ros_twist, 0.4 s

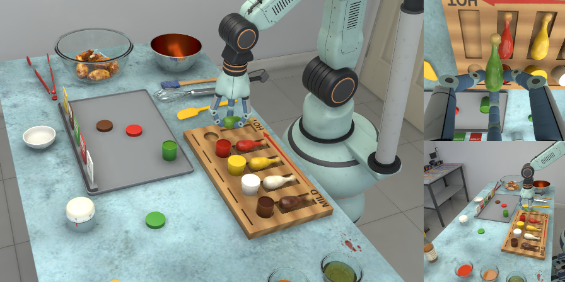R 287 22 108, 0 1 -100, 49 87 0, 30, tips 0 -24 146, 20 12 146, -20 11 146. Base. Camera 822 978 871, -36 -71 -61, -91 41 7

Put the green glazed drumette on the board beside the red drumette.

twist: {linear: {x: -0.081, y: -0.102, z: -0.099}, angular: {x: 0.00, y: 0.00, z: 0.01}}
gripper: {position: 0.015}
thumb: {thumb_x: 0.000, thumb_y: 0.000, thumb_z: 0.000}
index: {index_x: 0.000, index_y: 0.000, index_z: 0.000}
middle: {middle_x: 0.000, middle_y: 0.000, middle_z: 0.000}
cmd_vel: {linear: {x: 0.000, y: 0.000}, angular: {z: 0.000}}
